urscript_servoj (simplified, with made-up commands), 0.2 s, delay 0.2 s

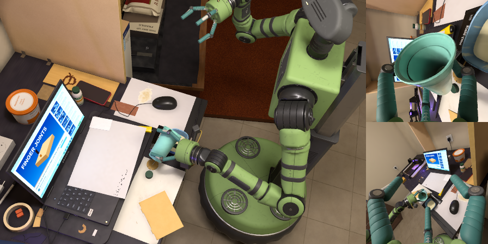R joints 39 17 -11 137 -121 83 7, 457 -21 387, 55 81 -22, 82 -57 -1, 102. L joints -27 30 11 130 -149 30 -53, 465 289 110, 93 -18 -31, -36 -52 -78, 87. Torso joints 689. Camera 275 933 1379, 9 -51 -86, -95 -29 7
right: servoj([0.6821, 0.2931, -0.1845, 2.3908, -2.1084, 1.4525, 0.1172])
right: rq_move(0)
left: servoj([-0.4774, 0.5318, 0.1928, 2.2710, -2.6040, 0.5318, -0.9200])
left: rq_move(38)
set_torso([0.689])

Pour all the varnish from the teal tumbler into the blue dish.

right: servoj([0.6832, 0.2935, -0.1840, 2.3910, -2.1077, 1.4531, 0.1179])
left: servoj([-0.4623, 0.5033, 0.1626, 2.2542, -2.6309, 0.5265, -1.2177])
left: rq_move(46)
